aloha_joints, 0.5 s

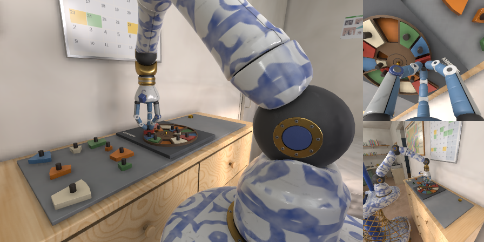R joints -8 37 -34 90 23 60 -43, 545 -135 66, 0 0 -100, 98 20 0, 7, tips 0 -11 146, 11 6 146, -9 6 147. Torso joints 536. Base. Camera 25 283 266, 63 -73 -27, -76 -65 2
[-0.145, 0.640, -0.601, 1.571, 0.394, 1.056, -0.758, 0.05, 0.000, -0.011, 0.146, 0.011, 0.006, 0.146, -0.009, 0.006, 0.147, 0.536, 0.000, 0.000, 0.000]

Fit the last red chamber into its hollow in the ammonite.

[-0.145, 0.645, -0.599, 1.574, 0.397, 1.049, -0.755, 0.00, 0.000, -0.004, 0.143, 0.001, 0.000, 0.141, 0.002, -0.001, 0.140, 0.536, 0.000, 0.000, 0.000]
